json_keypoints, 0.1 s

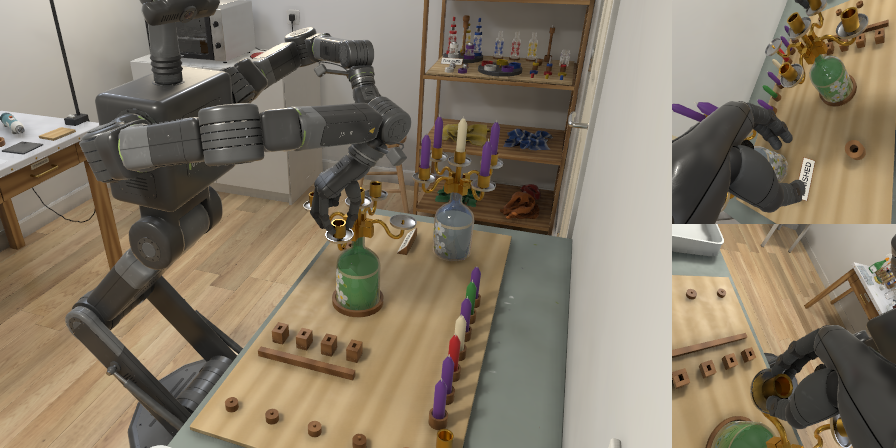R 445 -115 1027, 0 5 -100, -80 -60 -3, 22, tips 15 26 125, 24 62 126, 7 64 126, -10 40 66, -21 39 60. L 378 258 1056, 0 0 -100, -64 77 0, 45, tips 15 -16 124, 24 -76 125, 6 -77 125, -10 -40 66, -22 -39 59. Base. Camera 805 -1046 1571, -32 82 -48, 93 36 -2
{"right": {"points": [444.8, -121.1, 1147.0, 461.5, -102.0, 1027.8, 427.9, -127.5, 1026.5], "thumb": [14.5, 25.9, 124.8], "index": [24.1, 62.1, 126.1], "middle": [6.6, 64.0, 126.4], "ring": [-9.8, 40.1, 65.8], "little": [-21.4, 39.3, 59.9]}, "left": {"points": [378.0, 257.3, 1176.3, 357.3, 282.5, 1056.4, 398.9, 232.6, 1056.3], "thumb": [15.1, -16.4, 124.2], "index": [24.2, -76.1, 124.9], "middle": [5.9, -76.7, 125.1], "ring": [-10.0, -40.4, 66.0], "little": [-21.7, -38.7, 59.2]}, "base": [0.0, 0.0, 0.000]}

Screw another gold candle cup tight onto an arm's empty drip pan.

{"right": {"points": [445.1, -121.2, 1147.1, 457.1, -109.1, 1027.6, 433.6, -120.1, 1027.0], "thumb": [15.5, 36.9, 121.8], "index": [23.1, 58.1, 124.1], "middle": [5.6, 58.0, 123.4], "ring": [-9.8, 40.1, 64.8], "little": [-21.4, 39.3, 57.9]}, "left": {"points": [377.9, 257.4, 1176.3, 357.3, 282.6, 1056.3, 398.9, 232.7, 1056.3], "thumb": [15.3, -16.4, 124.3], "index": [24.2, -75.9, 124.8], "middle": [5.8, -76.9, 125.1], "ring": [-10.0, -40.2, 65.4], "little": [-21.0, -38.6, 58.8]}}
